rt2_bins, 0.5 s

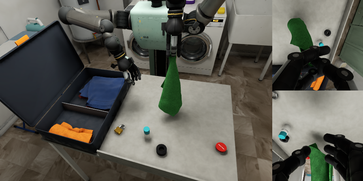R 453 -34 230, 10 43 -90, -100 4 -9, 24, tips 0 -22 144, 23 20 147, 0 20 147, -23 20 146. L 462 175 429, 34 6 -94, 92 17 34, 0, tips 0 -4 141, 23 12 140, 0 -17 150, -23 12 140. Base. Camera 1106 271 853, -65 -30 -70, -32 94 -10

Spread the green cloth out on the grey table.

0 116 161 121 151 135 134 212 128 128 128 128 127 128 128 127 128 128 127 128 128 128 128 128 128 128 255 128 128 128 128 128 128 128 129 128 128 128 128 128 128 128
